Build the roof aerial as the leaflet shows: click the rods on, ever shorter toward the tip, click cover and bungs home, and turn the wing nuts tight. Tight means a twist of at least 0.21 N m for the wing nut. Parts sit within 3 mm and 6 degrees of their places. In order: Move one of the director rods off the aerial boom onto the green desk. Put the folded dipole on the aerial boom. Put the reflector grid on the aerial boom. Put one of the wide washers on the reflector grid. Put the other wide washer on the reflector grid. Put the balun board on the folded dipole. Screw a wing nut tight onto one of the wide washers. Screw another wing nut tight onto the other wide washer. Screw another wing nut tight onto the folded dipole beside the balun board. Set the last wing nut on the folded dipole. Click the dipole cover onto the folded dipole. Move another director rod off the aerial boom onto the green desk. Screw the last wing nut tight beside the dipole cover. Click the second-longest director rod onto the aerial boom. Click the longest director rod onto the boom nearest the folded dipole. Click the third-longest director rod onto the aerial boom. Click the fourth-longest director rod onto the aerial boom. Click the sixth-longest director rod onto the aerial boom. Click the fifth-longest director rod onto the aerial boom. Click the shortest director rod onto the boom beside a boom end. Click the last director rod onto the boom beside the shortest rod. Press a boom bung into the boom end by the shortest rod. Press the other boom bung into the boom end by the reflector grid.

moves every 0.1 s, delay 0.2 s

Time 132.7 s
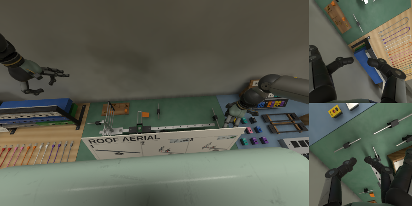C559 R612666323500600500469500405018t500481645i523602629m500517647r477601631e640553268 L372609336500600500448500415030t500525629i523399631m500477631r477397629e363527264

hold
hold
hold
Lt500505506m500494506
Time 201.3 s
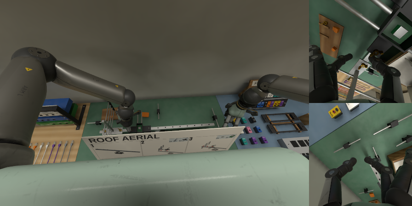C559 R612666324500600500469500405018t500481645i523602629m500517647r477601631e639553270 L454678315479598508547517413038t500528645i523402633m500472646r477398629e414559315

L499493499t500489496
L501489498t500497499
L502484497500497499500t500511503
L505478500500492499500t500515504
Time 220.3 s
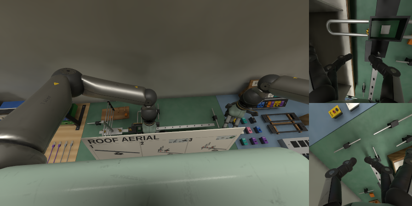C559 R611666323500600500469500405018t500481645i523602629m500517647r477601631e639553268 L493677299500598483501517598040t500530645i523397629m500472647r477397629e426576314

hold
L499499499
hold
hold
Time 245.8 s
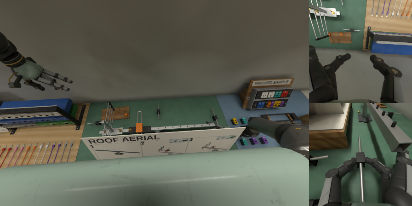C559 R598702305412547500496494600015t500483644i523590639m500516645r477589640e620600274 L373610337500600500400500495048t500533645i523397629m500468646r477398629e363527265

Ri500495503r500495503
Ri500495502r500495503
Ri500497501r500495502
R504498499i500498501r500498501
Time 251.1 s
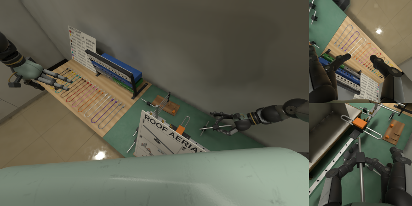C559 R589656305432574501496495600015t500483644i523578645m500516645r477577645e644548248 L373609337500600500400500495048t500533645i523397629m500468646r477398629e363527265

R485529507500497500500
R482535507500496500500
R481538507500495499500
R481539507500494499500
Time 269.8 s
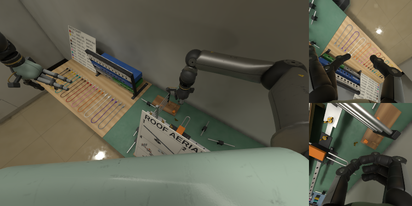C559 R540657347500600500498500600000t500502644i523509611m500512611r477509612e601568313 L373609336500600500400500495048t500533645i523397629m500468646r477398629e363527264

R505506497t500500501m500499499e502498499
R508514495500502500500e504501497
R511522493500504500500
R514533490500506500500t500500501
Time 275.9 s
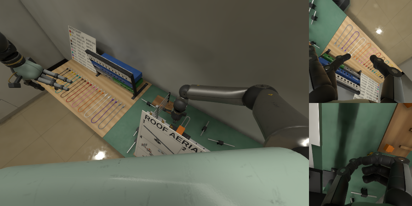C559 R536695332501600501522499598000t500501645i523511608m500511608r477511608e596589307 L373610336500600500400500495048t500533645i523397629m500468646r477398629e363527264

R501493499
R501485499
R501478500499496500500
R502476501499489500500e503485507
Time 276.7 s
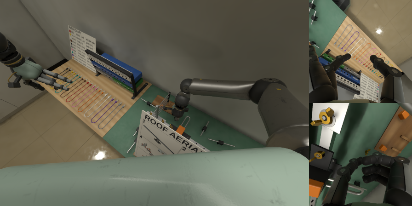C559 R537685332501600501498499600000t500501645i523511608m500511608r477511608e599583309 L373609336500600500400500495048t500533645i523397629m500468646r477398629e363527264

R502496500500461501500
R502497500500460501500
R502497501500461500500e496490506
R502498500499462500500
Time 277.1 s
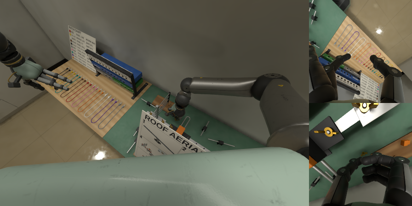C559 R537684333500600500443500582000t500501645i523511608m500511608r477511608e599580310 L373609336500600500400500495048t500533645i523397629m500468646r477398629e363527264

R501497500499461500500
R502497500500461500500
R502497500500461500500e495489506
R502498500499462500500
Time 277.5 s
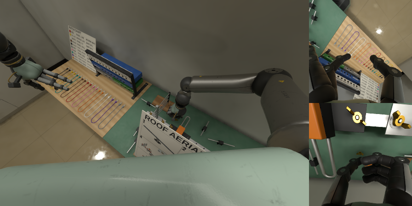C559 R538683333501600500407501537000t500501645i523511608m500511608r477511608e598576313 L373609336500600500400500495048t500533645i523397629m500468646r477398629e363527264

R502498501499461500500
R502498501499461501500
R502497501500461500500
R502497500500462500500e494488506
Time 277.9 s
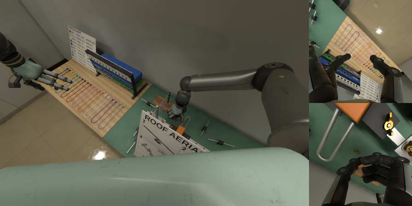C559 R538683334502600499402501480000t500501645i523511608m500511608r477511608e596572315 L373610336500600500400500495048t500533645i523397629m500468646r477398629e363527264

R502498500500461500500
R503498500499461500500
R503498500499461500500
R503498501500461500500
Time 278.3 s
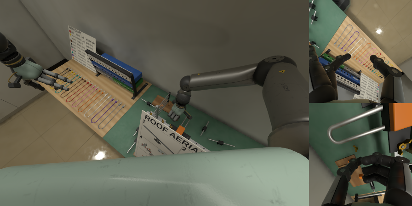C559 R539682334502600500429501429000t500501645i523511608m500511608r477511608e594567317 L373610336500600500400500495048t500533645i523397629m500468646r477398629e363527264

R502498500500461500500e493489505
R502498501500462500500
R503498501500461500500e498499501
R503499500500461500500
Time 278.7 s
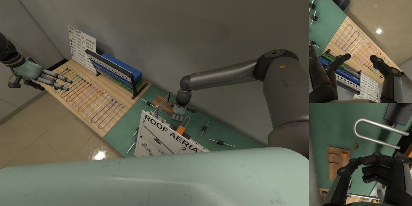C559 R539681335503600500480501402000t500501645i523511608m500511608r477511608e592563318 L373610336500600500400500495048t500533645i523397629m500468646r477398629e363527264

R503499500500461500500e504503498
R503499501500461500500
R504500500500461500500
R502499501500461500500e500499500
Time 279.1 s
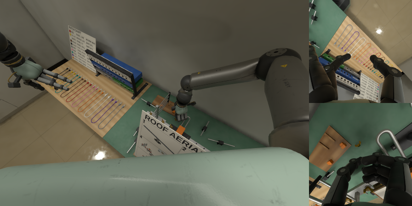C559 R540681336503600501538500407000t500501645i523511608m500511608r477511608e593562318 L373609336500600500400500495048t500533645i523397629m500468646r477398629e363527264

R502499500500461500500e503503498
R502500501500461500500
R503500501500461500500e502501499
R502500501500462500500
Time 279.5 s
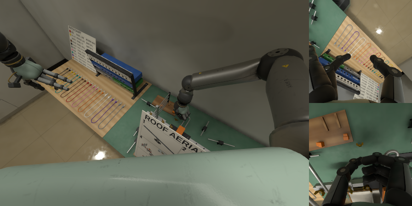C559 R541681336502600502583500444000t500501645i523511608m500511608r477511608e594562318 L373610336500600500400500495048t500533645i523397629m500468646r477398629e363527264

R503501500500461500500e502501499
R502501500500461501500e505504497
R503501500500461501500
R503501500501461500500e502501499
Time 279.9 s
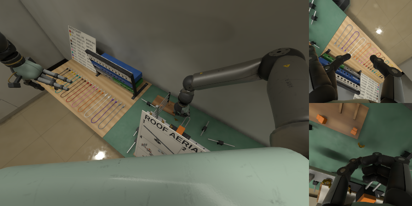C559 R541681337501600503600499499000t500501645i523511608m500511608r477511608e595561318 L373610336500600500400500495048t500533645i523397629m500468646r477398629e363527264

R502501501501461500500e501503499
R502503500500461500500
R502504501500462501500
R502507501500465501500
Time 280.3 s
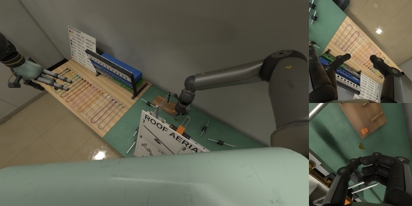C559 R542682338499600503584499554000t500501645i523511608m500511608r477511608e596562317 L373609336500600500400500495048t500533645i523397629m500468646r477398629e363527264

R503519501500478500500
R502531501500491500500
R501529499
R501520500
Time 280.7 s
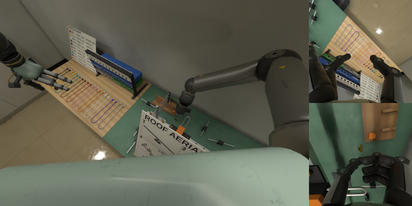C559 R543689338498600502556500583000t500501645i523511608m500511608r477511608e594563318 L373610336500600500400500495048t500533645i523397629m500468646r477398629e363527264

R501510500
hold
hold
hold
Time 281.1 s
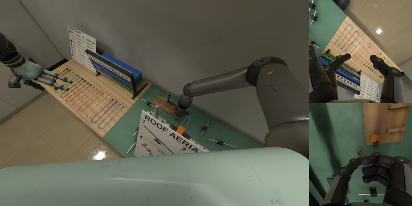C559 R542697339498600501555500584000t500501645i523511608m500511608r477511608e591569318 L373610336500600500400500495048t500533645i523397629m500468646r477398629e363527264

R500505499501502500500
R500510498
R500513498500502500500
R500512499500502500500
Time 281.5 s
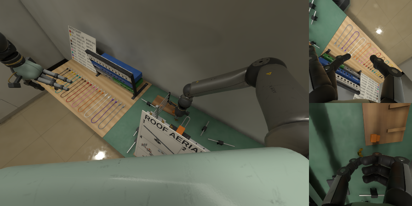C559 R542698339498600502556500583000t500501645i523511608m500511608r477511608e590570318 L373610336500600500400500495048t500533645i523397629m500468646r477398629e363527264

R500510498
R500506499
R501504500
R501503499
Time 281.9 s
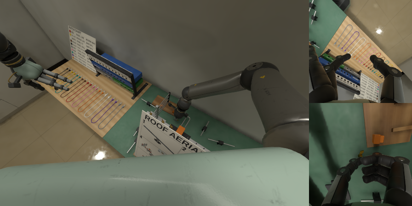C559 R542703338498600502558500582000t500501645i523511608m500511608r477511608e588574317 L373610336500600500400500495048t500533645i523397629m500468646r477398629e363527264

hold
Rt500499500
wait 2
R500500497t500498500
R499500496
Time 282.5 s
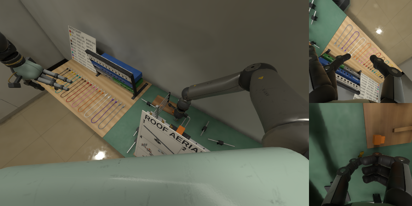C559 R542704338498600502558500582000t500501645i523511608m500511608r477511608e588575318 L373610336500600500400500495048t500533645i523397629m500468646r477398629e363527264

R498500495
R498500495
R498499495t500499501
R498499496
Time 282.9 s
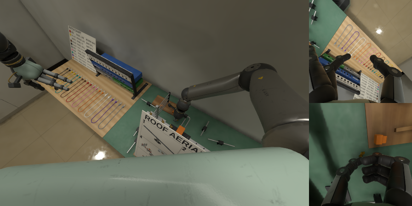C559 R541704337498600502558500582000t500500644i523511608m500511608r477511608e588575317 L373610336500600500400500495048t500533645i523397629m500468646r477398629e363527264

R498499496
R499500496
R499500496
R499500496
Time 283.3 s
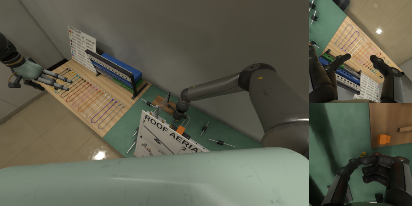C559 R540704336498600502558500582000t500500645i523511608m500511608r477511608e588575318 L373610336500600500400500495048t500533645i523397629m500468646r477398629e363527264

R499501496
R499501497t500501500
R498501497
R499501497
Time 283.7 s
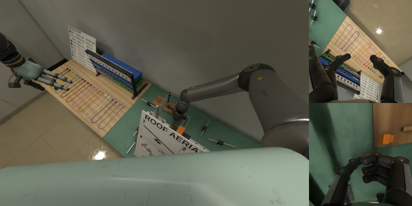C559 R539704334498600502558500582000t500499645i523511608m500511608r477511608e587575317 L373610336500600500400500495048t500533645i523397629m500468646r477398629e363527264

R499501497
R499501496
R499501496
R499499496
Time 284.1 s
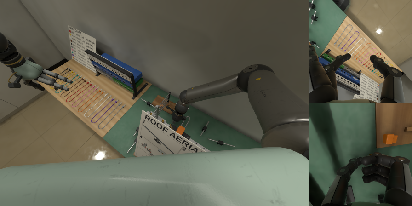C559 R538705333498600502558500582000t500500645i523511608m500511608r477511608e587576317 L373610336500600500400500495048t500533645i523397629m500468646r477398629e363527264

R499497496
R499494497
R500489498
R500484498
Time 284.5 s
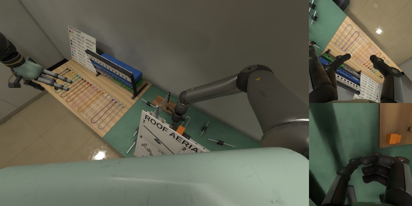C559 R537705332498600502558500582000t500500645i523511608m500511608r477511608e587576317 L373610336500600500400500495048t500533645i523397629m500468646r477398629e363527264

R500480498
R501479498
R501486499
hold
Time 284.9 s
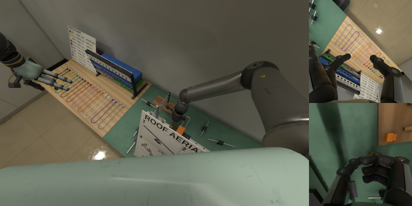C559 R537699331498600502558499582000t500500645i523511608m500511608r477511608e589572318 L373610336500600500400500495048t500533645i523397629m500468646r477398629e363527264

hold
hold
hold
R503502501500501500500
R505504504
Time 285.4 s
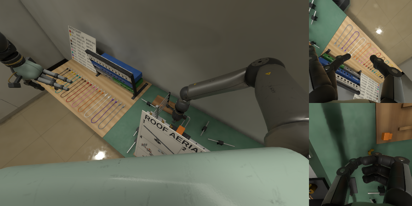C559 R537695331498600502558500582000t500500645i523511608m500511608r477511608e590570318 L373610336500600500400500495048t500533645i523397629m500468646r477398629e363527264

R507506506500502500500
R508508508501503500500
R508509507501503500500
R508510507500502500500
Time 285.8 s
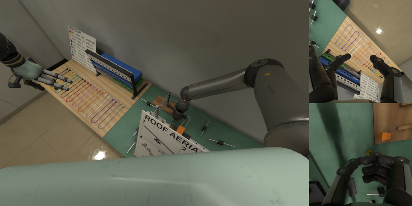C559 R539697333498600502559500581000t500500645i523511608m500511608r477511608e590571318 L373610336500600500400500495048t500533645i523397629m500468646r477398629e363527264

R506509504500502500500
R504507502
R502505501
R501504499
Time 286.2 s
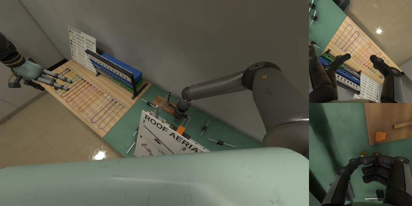C559 R541702336498600502562499578000t500500645i523511608m500511608r477511608e589574317 L373610336500600500400500495048t500533645i523397629m500468646r477398629e363527264

R500503499
R501502499
R501501499
hold
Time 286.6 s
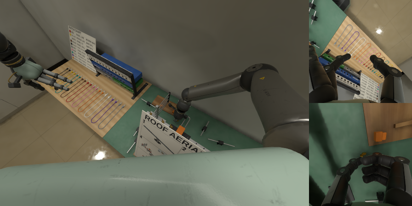C559 R542704337498600502562499578000t500500645i523511608m500511608r477511608e589575317 L373610336500600500400500495048t500533645i523397629m500468646r477398629e363527264

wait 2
R501499500
R501500501
R501500500
R500499498
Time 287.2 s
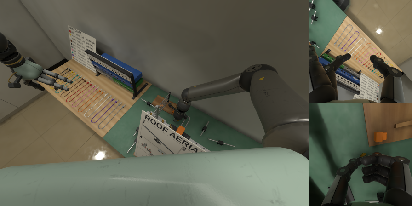C559 R542704337498600503563499578000t500500645i523511608m500511608r477511608e589575317 L373610336500600500400500495048t500533645i523397629m500468646r477398629e363527264

R500499497
R499500497
hold
R500499498
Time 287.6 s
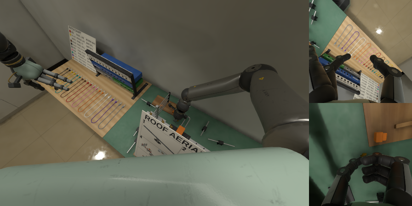C559 R541704337498600503562499578000t500500645i523511608m500511608r477511608e588575317 L373610336500600500400500495048t500533645i523397629m500468646r477398629e363527264

R499499498t500499500
R499500498
R500500498
hold
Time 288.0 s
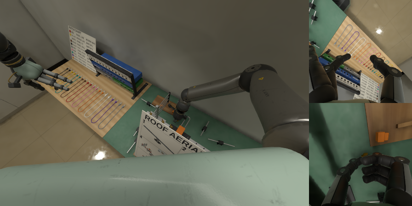C559 R541704336498600503563499578000t500501645i523511608m500511608r477511608e588575317 L373610336500600500400500495048t500533645i523397629m500468646r477398629e363527264

hold
R501498499
R501496500
R503496502
R505498503
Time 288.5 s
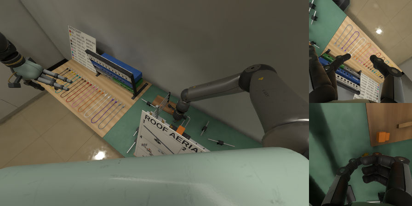C559 R541704336498600503563499578000t500500645i523511608m500511608r477511608e588575317 L373610336500600500400500495048t500533645i523397629m500468646r477398629e363527264

R505500502
R503501501
R502501500
R501501500
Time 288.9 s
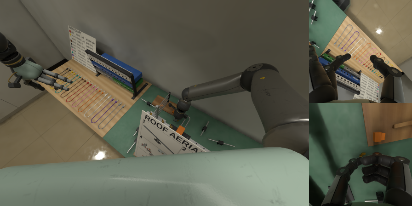C559 R542703337498600503563499578000t500500645i523511608m500511608r477511608e589575317 L373610336500600500400500495048t500533645i523397629m500468646r477398629e363527264

R501501499
R501501499
R501501499
hold
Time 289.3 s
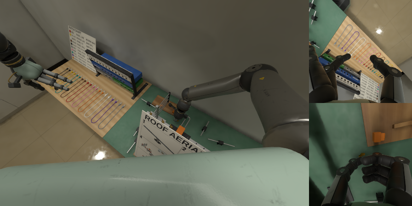C559 R542704337498600503563499578000t500500645i523511608m500511608r477511608e589575317 L373610336500600500400500495048t500533645i523397629m500468646r477398629e363527264

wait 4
R501500499
hold
hold
R501500498500501500500
R500500498
R499500498t500499501
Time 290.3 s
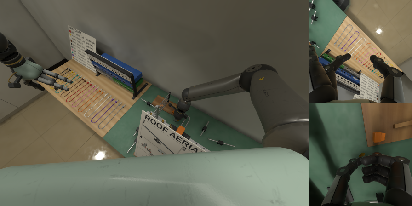C559 R542704337498600503563499578000t500500645i523511608m500511608r477511608e589575317 L373610336500600500400500495048t500533645i523397629m500468646r477398629e363527264

R499500498
hold
hold
R500499498
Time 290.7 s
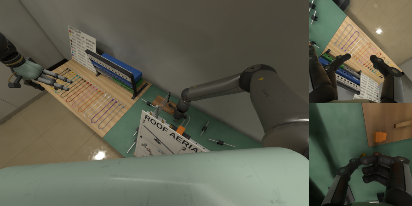C559 R542704337499600503563499578000t500501644i523511608m500511608r477511608e588576317 L373610336500600500400500495048t500533645i523397629m500468646r477398629e363527264

R499499497
R499500497t500497502
hold
R500500498
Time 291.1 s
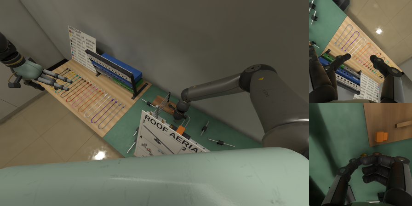C559 R541704336498600503563499577000t500501645i523511608m500511608r477511608e588575317 L373610336500600500400500495048t500533645i523397629m500468646r477398629e363527264

R500500498
R500501498
hold
Rt500497501
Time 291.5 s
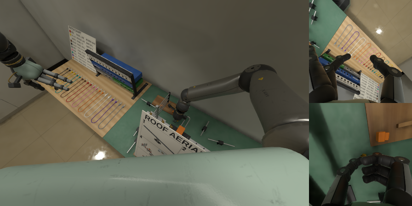C559 R541704336498600503563499577000t500501645i523511608m500511608r477511608e588576317 L373610336500600500400500495048t500533645i523397629m500468646r477398629e363527264

hold
hold
hold
hold
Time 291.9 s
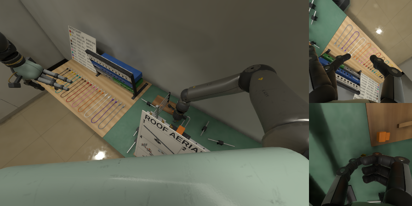C559 R540704336498600503563499577000t500500645i523511608m500511608r477511608e588576317 L373610336500600500400500495048t500533645i523397629m500468646r477398629e363527264

hold
hold
Rt500499501
hold
